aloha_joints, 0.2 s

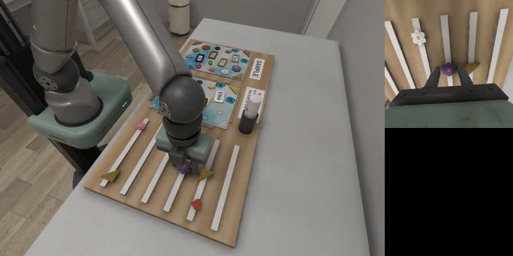R joints -15 24 -37 109 18 52 -120, 493 -116 40, 0 0 -100, 100 0 0, 44. Torso joints 369. Camera 592 -349 503, -21 59 -78, 94 34 1
[-0.269, 0.416, -0.639, 1.911, 0.314, 0.915, -2.098, 0.40, 0.369]

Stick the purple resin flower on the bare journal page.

[-0.266, 0.419, -0.638, 1.910, 0.316, 0.913, -2.100, 0.40, 0.370]
